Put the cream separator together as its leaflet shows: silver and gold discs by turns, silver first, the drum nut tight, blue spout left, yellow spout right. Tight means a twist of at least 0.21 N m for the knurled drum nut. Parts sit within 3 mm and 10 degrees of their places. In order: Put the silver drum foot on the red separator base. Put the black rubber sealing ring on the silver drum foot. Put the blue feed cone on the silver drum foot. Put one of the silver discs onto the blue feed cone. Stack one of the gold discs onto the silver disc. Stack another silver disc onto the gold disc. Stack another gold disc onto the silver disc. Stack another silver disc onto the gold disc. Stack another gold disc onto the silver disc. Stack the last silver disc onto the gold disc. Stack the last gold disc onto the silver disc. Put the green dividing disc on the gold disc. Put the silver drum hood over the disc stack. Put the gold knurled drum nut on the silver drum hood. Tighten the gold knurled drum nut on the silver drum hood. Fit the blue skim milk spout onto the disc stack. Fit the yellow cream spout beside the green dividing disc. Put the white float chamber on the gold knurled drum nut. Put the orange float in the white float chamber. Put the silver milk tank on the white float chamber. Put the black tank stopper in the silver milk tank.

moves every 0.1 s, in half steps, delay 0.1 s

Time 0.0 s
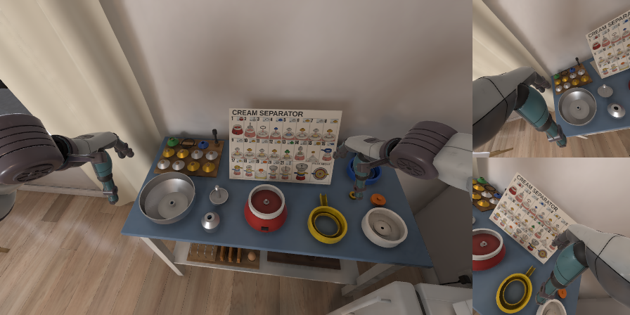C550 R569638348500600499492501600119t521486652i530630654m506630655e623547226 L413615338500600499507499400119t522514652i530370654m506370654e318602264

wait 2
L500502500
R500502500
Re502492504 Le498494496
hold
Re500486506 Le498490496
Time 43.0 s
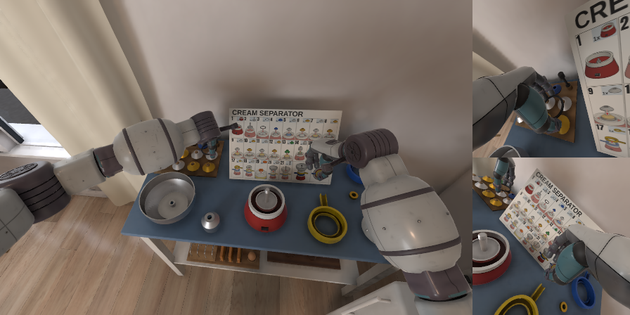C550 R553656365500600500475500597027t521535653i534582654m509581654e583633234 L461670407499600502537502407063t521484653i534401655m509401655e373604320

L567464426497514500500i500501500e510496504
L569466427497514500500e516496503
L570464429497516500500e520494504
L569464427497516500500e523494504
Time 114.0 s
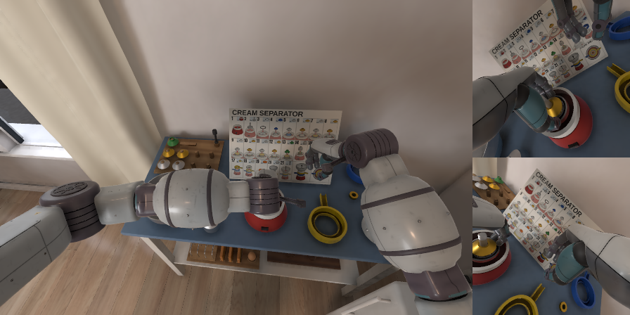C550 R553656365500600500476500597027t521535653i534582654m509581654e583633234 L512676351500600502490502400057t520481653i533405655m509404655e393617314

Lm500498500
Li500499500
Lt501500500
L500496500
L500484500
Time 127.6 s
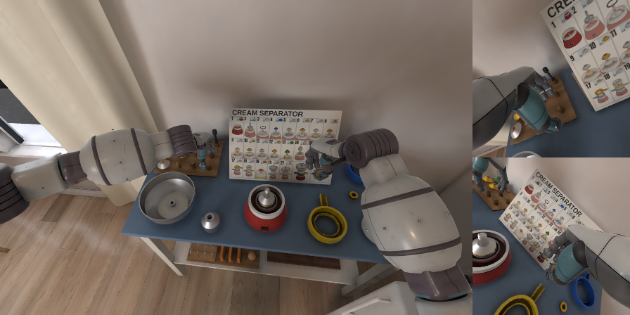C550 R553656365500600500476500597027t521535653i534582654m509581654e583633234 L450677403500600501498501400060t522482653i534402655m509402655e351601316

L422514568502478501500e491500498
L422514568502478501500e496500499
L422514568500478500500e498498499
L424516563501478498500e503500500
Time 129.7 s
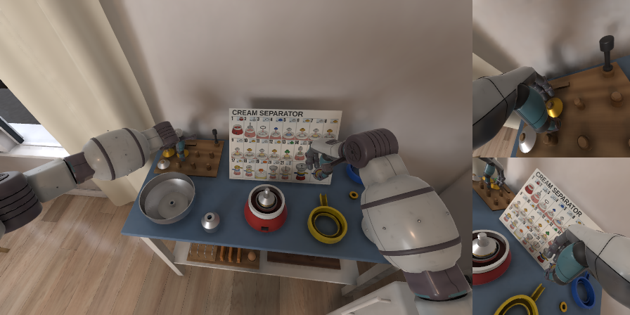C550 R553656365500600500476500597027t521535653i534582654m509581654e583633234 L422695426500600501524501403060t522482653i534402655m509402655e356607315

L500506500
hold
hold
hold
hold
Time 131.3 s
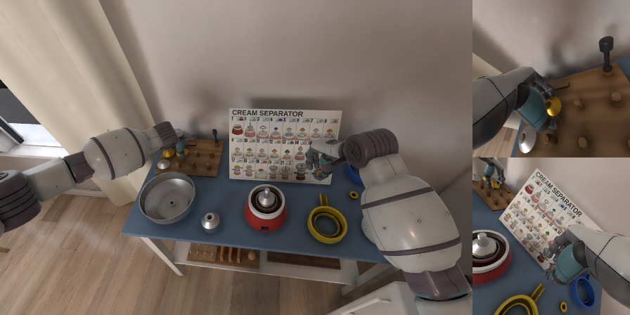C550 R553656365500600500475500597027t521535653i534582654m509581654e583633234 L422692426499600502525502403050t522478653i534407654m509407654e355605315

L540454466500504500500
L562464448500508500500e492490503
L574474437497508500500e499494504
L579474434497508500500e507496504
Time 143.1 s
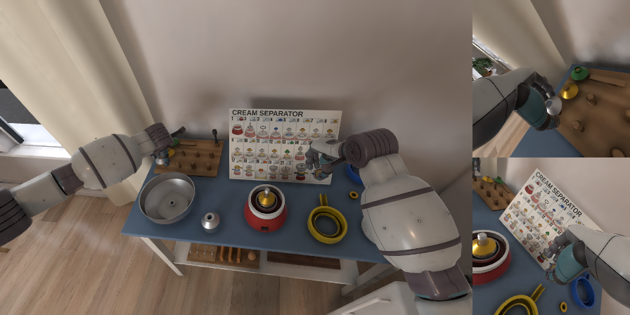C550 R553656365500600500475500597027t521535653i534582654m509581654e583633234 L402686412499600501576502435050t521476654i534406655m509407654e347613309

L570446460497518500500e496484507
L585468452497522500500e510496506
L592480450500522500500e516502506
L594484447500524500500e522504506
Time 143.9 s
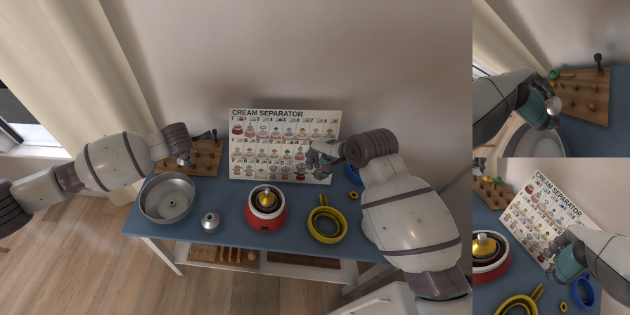C550 R553656365500600500476500597027t521535653i534582654m509581654e583633234 L436670393499600502553502416050t521477654i534406655m509407654e351610312

L591484447500524500500e538502512
L593484448498524499500e540502511
L593484448498524499500e545500513
L591484447497524500500e546500511
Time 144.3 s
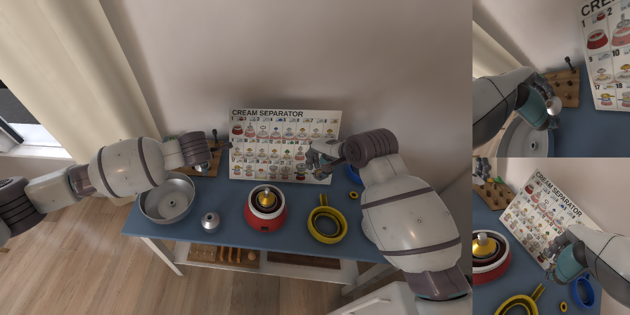C550 R553656365500600500476500597027t521535653i534582654m509581654e583633234 L458666381499600502536502407050t521477654i534406655m509407654e361610315

L591482447498524499500e549498511
L591482447500522500500e552498511
L591484447500522500500e555498510
L593484445498524499500e556498509
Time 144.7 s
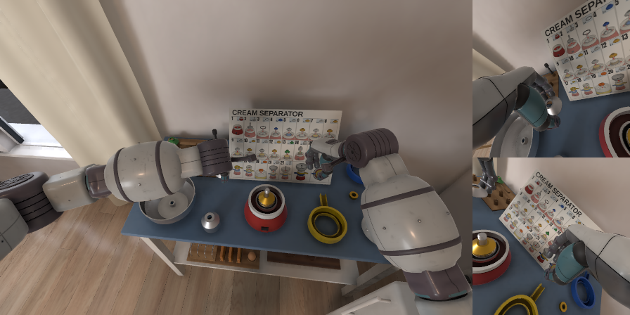C550 R553656365500600500476500597027t521535653i534582654m509581654e583633234 L478662369499600502520502402050t521477654i534406655m509407654e372610318

L591482447498524499500e557496507
L591484447500524500500e561494506
L590486448500522500500e563494504
L586486450498520499500e561496503
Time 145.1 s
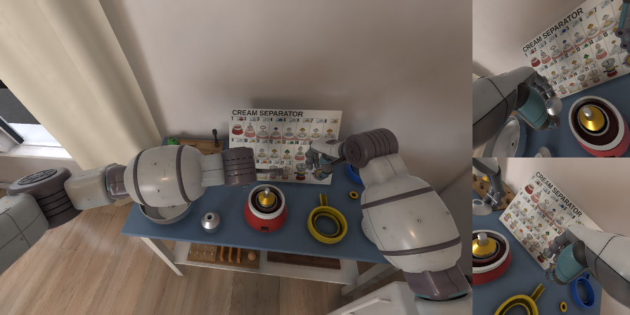C550 R553656365500600500476500597027t521535653i534582654m509581654e583633234 L498659358499600502502502400050t521477654i534406655m509407654e386608319

L570496460498518499500e548500500
L544512474500512500500
L518516489501506498500
L504510495
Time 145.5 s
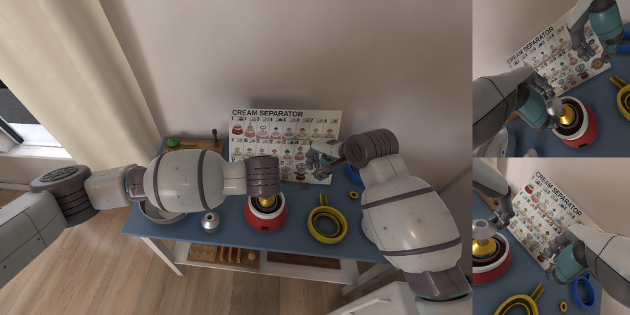C550 R553656365500600500476500597027t521535653i534582654m509581654e583633234 L511659351499600502491501400050t521477654i534406655m509407654e393609319

L500502500
hold
hold
hold
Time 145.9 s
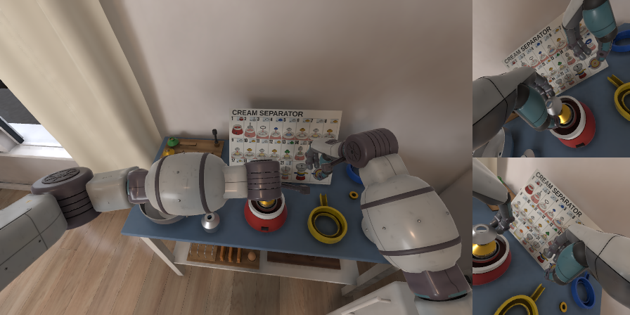C550 R553656365500600500475500597027t521535653i534582654m509581654e583633234 L512660351500600502490502400050t521477654i534406655m509407654e393609319

Lt501497499
hold
hold
hold
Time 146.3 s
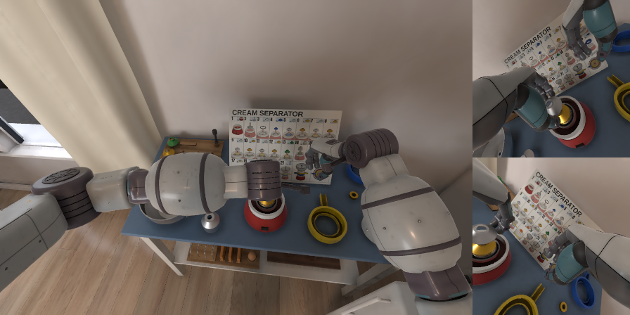C550 R553656365500600500476500597027t521535653i534582654m509581654e583633234 L512660351500600502490502400050t522477653i534406655m509407654e393609319

L497502500497500500500
L497506500
L497518500
L500530500
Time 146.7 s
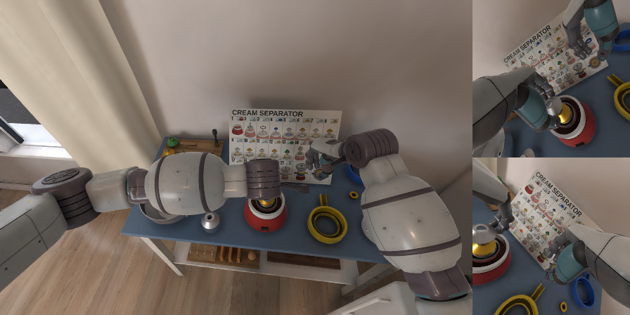C550 R553656365500600500476500597027t521535653i534582654m509581654e583633234 L511661351500600501490501400050t522477653i534406655m509407654e392610318

L500540500
L500544500e498516493
L500544500e498514493
L499536502e498512493
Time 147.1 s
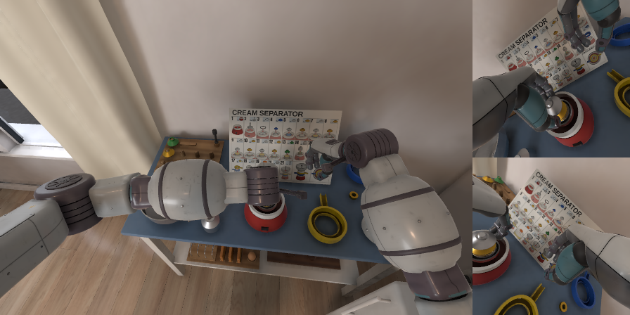C550 R553656365500600500476500597027t521535653i534582654m509581654e583633234 L511670351500600500490500400050t522477653i534406655m509407654e392614317

L500518500
hold
hold
hold
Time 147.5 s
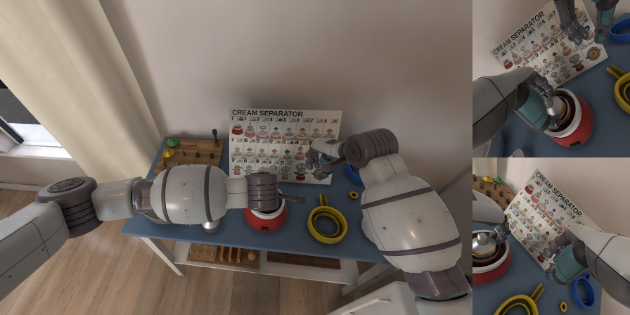C550 R553656365500600500476500597027t521535653i534582654m509581654e583633234 L511673351500600501490501400050t522477653i534406655m509407654e392615316

L500502500
hold
Lm500501500
Lt500499500i500501500
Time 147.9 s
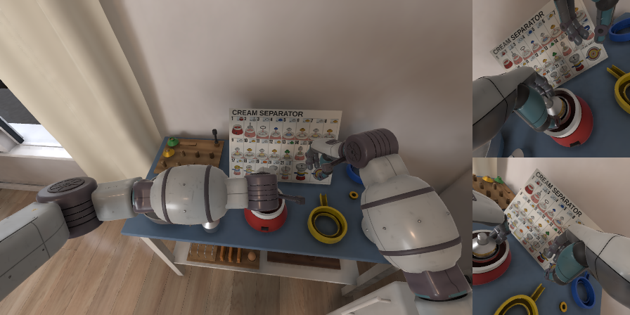C550 R553656365500600500476500597027t521535653i534582654m509581654e583633234 L511673351500600501490501400050t522477653i534406655m509407654e392615316

L500498500t500501500i500499500m500499500
hold
Lt500501500i500499500m500499500
Lt500501500i500499500m500498500
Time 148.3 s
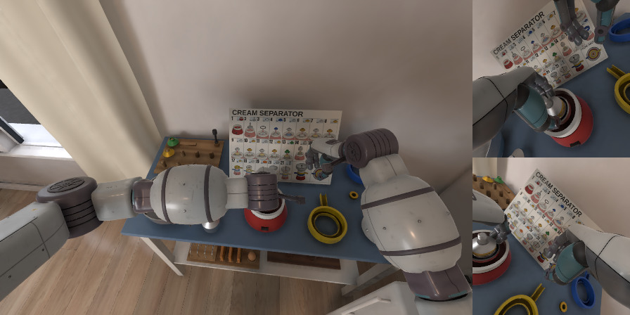C550 R553656365500600500476500597027t521535653i534582654m509581654e583633234 L511673351500600501490501400052t522478653i534405655m509406654e392615316

Lt500503500i500497500m500497500
Lt500503500m500497500
Lt500503500m500498500
hold
Lm500499500
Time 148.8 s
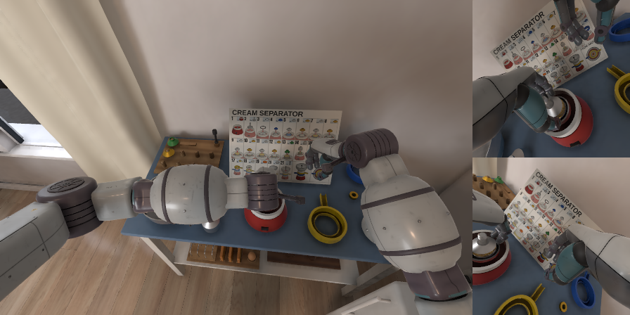C550 R553656365500600500476500597027t521535653i534582654m509581654e583633234 L511673351500600501490501400059t522481653i534402655m509403654e392615316

hold
L500498500
L500484500
L497468503
L486458509500496500500
L472460520500492500500e478480513
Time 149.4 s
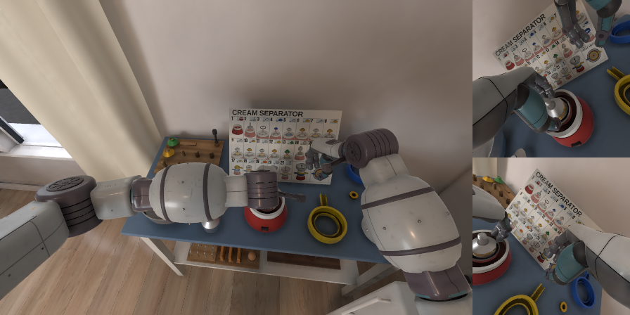C550 R553656365500600500476500597027t521535653i534582654m509581654e583633234 L511668351500600501491501400059t522482653i534402655m509402654e391613317

L446482541500488500500e461484508
L426504558500484500500e448496502
L415514564498480499500e443502498
L415516564500478500500e446502498
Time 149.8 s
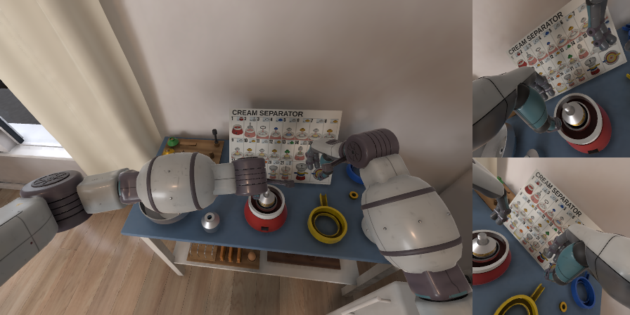C550 R553656365500600500475500597027t521535653i534582654m509581654e583633234 L498666361500600501501501400059t522482653i534402655m509402654e381611318

L414514565500478500500e450498496
L415514564500480500500e451498495
L415514564502480501500e454498495
L415516564502480501500e459498496
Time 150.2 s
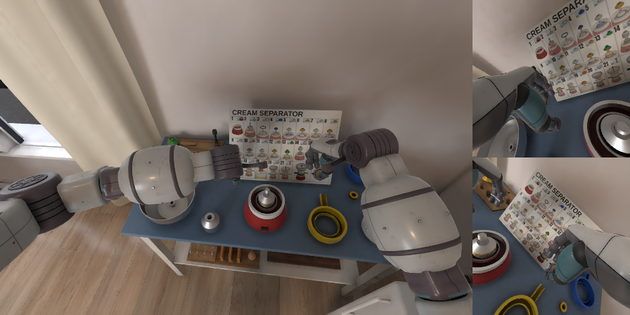C550 R553656365500600500476500597027t521535653i534582654m509581654e583633234 L479669374501600500517500401059t522482653i534402655m509402654e370611316

L414514565502480501500e460498494
L415514564500480500500e463496494
L415516564500478500500e467496495
L414516565502478501500e471496496
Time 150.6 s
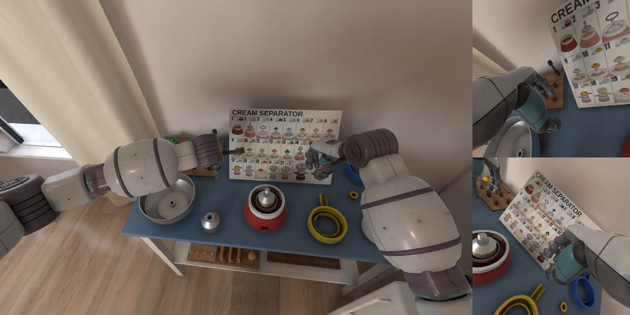C550 R553656365500600500476500597027t521535653i534582654m509581654e583633234 L463672386500600500530500404059t522482653i534402655m509402654e364610315

L415514564502480501500e474496496
L415512564502480501500e477494496
L415514564502480501500e481494497
L415516564502480501500e484496500
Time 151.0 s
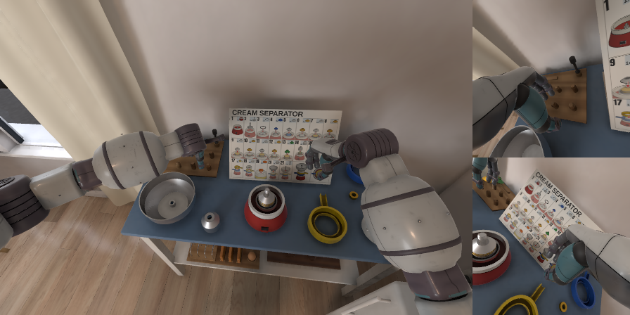C550 R553656365500600500476500597027t521535653i534582654m509581654e583633234 L442675402499600500546501411059t522482653i534402655m509402654e357609314

L415516564503478500500e487496499
L415514564501478498500e492494501
L415510564502480501500e497490503
L416514562502480501500e503492505
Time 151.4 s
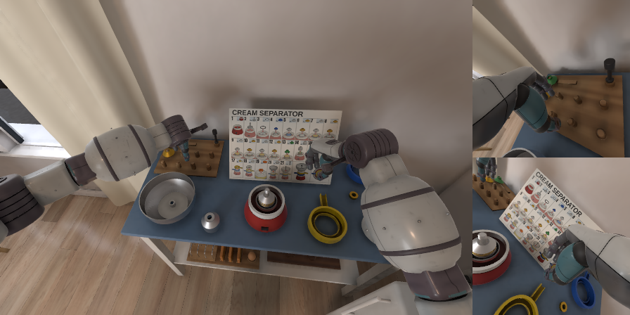C550 R553656365500600500476500597027t521535653i534582654m509581654e583633234 L423679415500600500560500420059t522482653i534402655m509402654e356608315

L422516559502480501500e509494505
L427516556503482500500e513494506
L450522539503488500500
L473526519502494501500
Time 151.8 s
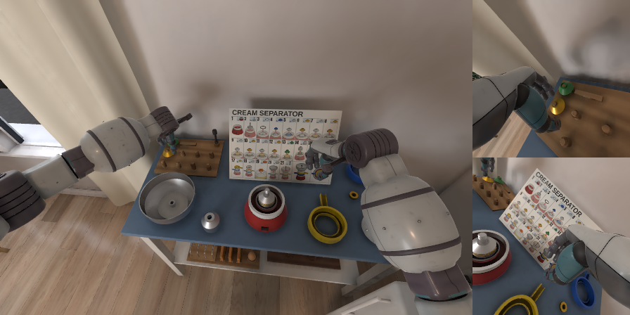C550 R553656365500600500476500597027t521535653i534582654m509581654e583633234 L406682427500600500570501429059t522482653i534402655m509402654e358606316

L492520506
hold
hold
hold
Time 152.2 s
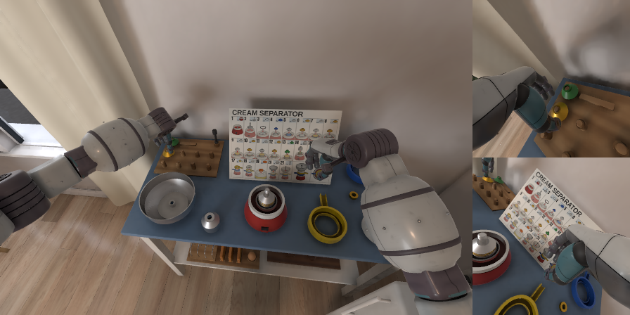C550 R553656365500600500476500597027t521535653i534582654m509581654e583633234 L404685429499600501571501430059t522482653i534402655m509402654e360607316

hold
hold
hold
L500512500
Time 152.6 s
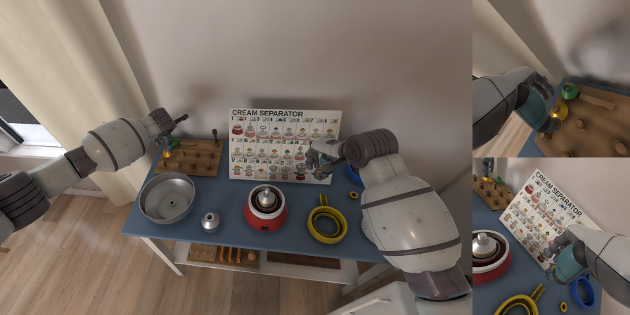C550 R553656365500600500476500597027t521535653i534582654m509581654e583633234 L404685429499600501571501430059t522482653i534402655m509402654e360607316

L500524500
L501536498
L502540501
L502538501
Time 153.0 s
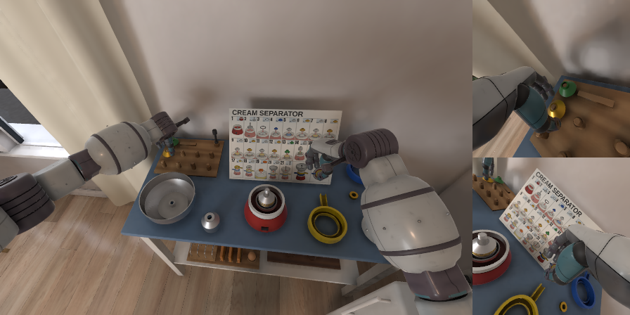C550 R553656365500600500476500597027t521535653i534582654m509581654e583633234 L405692429499600501571501430059t522482653i534402655m509402654e363610315

L500528500
L500514500
hold
hold
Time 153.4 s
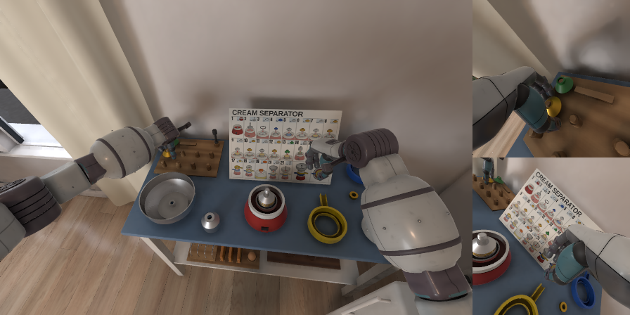C550 R553656365500600500476500597027t521535653i534582654m509581654e583633234 L405696429499600501571501430059t522482653i534402655m509402654e364612315

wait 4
Lt500496500i500504500m500503500
Lt500495500i500505500m500505500
Lt500495500i500505500
Lt500496500i500505500m500504500
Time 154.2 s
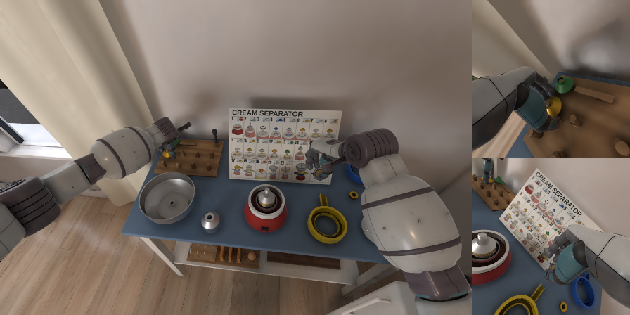C550 R553656365500600500476500597027t521535653i534582654m509581654e583633234 L405696429499600501571501430051t522478653i534407655m509407654e364612315

Lt500499500i500501500m500500501
Lt500498500i500501500m500501500
L500492500
L500476500t500496499i500503499m500502499
L508460494500502500500e479482506
L523452483500506500500e472480505
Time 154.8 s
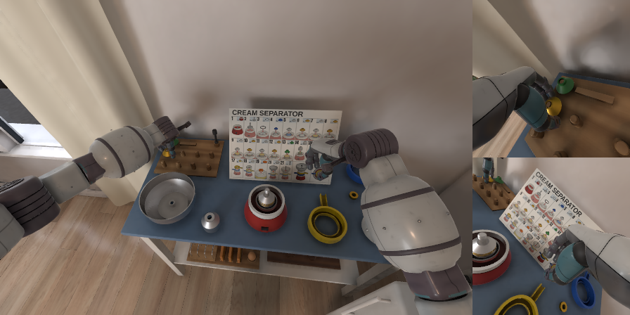C550 R553656365500600500476500597027t521535653i534582654m509581654e583633234 L405693429499600501571502430050t522478653i534407655m509408654e362610315

L545456467500510500500t500496500
L565466450500514500500m500501500
L582472439498520499500i499502500
L585476436497520500500e493502496
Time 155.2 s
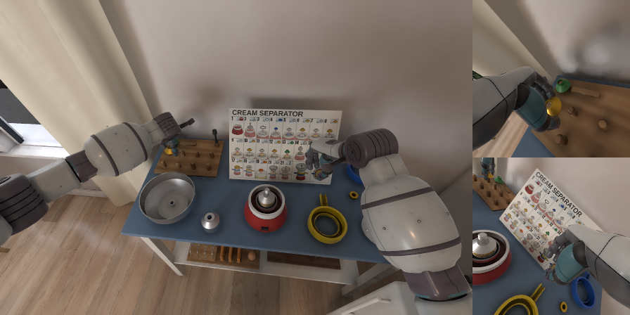C550 R553656365500600500475500597027t521535653i534582654m509581654e583633234 L416684421499600502565502424050t521478653i534407654m509408654e357610314

L585478436497520500500
L586478437497522500500
L586478435497522500500e507502501
L586476435498520499500e512498505
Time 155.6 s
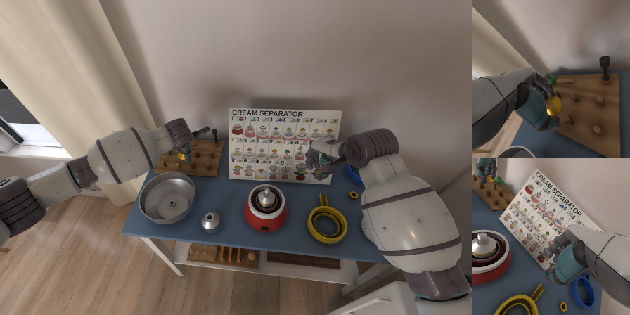C550 R553656365500600500475500597027t521535653i534582654m509581654e583633234 L434679407499600502552502414050t521477653i533407655m509407654e357610314

L585476436500520500500e516498506
L586476437498520499500e522500506
L588476436497520500500e526500507
L586474435497520500500e530500508
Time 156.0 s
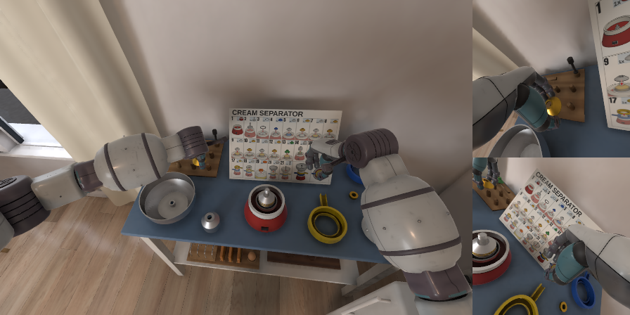C550 R553656365500600500475500597027t521535653i534582654m509581654e583633234 L453673394499600502538502408050t521477653i533407655m509407654e361610315

L585476436497520500500e532500506
L584474438500522500500e536498507
L585476436500522500500e539498507
L585478436498520499500e543500508
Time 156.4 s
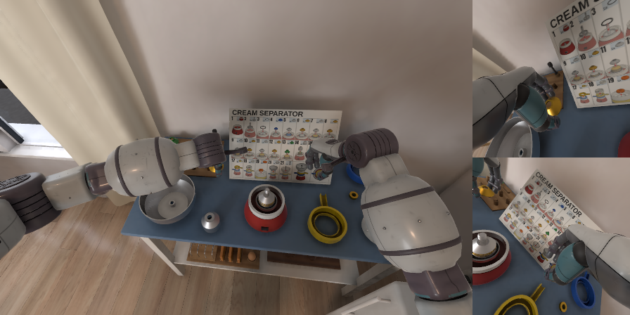C550 R553656365500600500476500597027t521535653i534582654m509581654e583633234 L471668380499600502523502403050t521477653i533407655m509407654e369610317

L585476436498520499500e546498508
L585474436498520499500e550496506
L585474436499520502500e553494506
L584476438499520502500e556494506
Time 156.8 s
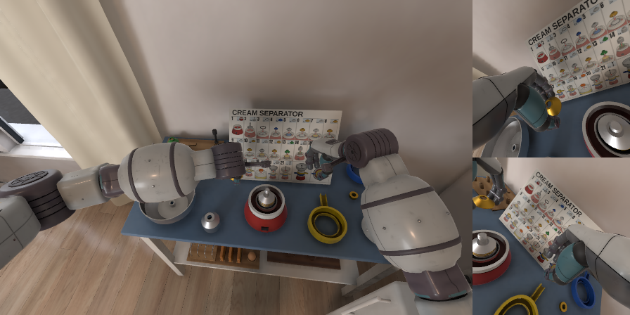C550 R553656365500600500476500597027t521535653i534582654m509581654e583633234 L488663368500600502510502401050t521477653i533407655m509407654e376609318

L584478438498520499500e554496505
L579478439498520499500e554496502
L563490452500516500500e545498500
L540508469500510500500
